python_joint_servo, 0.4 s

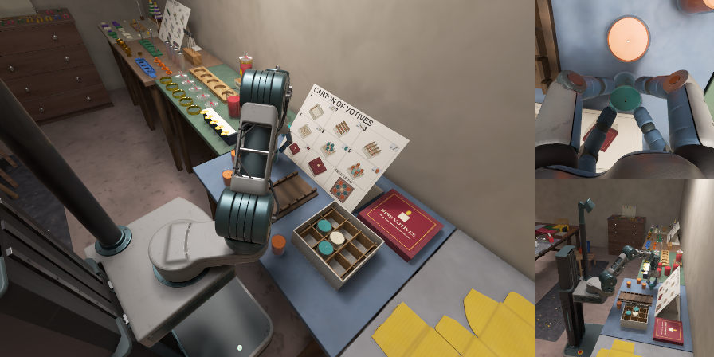R joints 34 -72 38 81 0 61 -8, 557 189 65, 0 0 -100, 69 72 0, 42, tips 0 -30 157, 31 0 158, 0 31 158, -30 0 157. Torso joints 541. Base. Camera 18 -337 694, 48 49 -73, 74 -67 4
arm.servo_j([0.597, -1.261, 0.670, 1.416, 0.000, 1.058, -0.144])
arm.gripper.move(0.042)
arm.move_thumb(0.000, -0.030, 0.157)
arm.move_index(0.031, 0.000, 0.158)
arm.move_middle(0.000, 0.031, 0.158)
arm.move_ring(-0.030, 0.000, 0.157)
torso.move(0.541)
base.move(0.000, 0.000, 0.000)

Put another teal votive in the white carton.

arm.servo_j([0.594, -1.258, 0.659, 1.414, 0.000, 1.072, -0.144])
arm.gripper.move(0.025)
arm.move_thumb(0.000, -0.018, 0.153)
arm.move_index(0.013, 0.000, 0.150)
arm.move_middle(0.000, 0.013, 0.149)
arm.move_ring(-0.013, 0.000, 0.149)
